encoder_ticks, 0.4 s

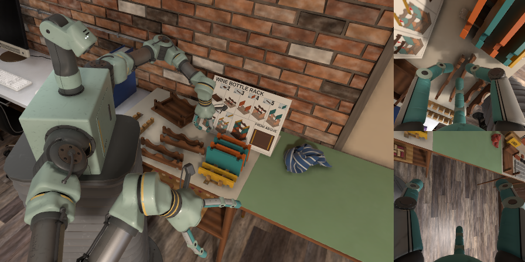R joints 53 82 -25 141 113 -92 137, 408 -307 397, 61 26 -75, 56 -81 18, 142, tips 0 -82 147, 71 41 147, -71 41 147. L joints 88 61 -106 109 -130 87 -34, 461 357 145, 9 7 -99, 50 -86 -2, 28, tips 0 22 146, 19 -11 146, -19 -11 146. Torso joints 497. Base. Camera 323 -710 1020, 7 76 -64, 100 -4 6
2650,2978,1764,3655,3330,1002,3606,142,0,-82,147,71,41,147,-71,41,147,3045,2741,841,3291,572,3039,1665,28,0,22,146,19,-11,146,-19,-11,146,497,0,0,2048

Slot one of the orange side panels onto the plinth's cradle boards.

2651,2979,1765,3655,3331,1002,3606,142,0,-82,147,71,41,147,-71,41,147,3077,2584,807,3135,702,2996,1263,28,0,22,146,19,-11,146,-19,-11,146,497,0,0,2048
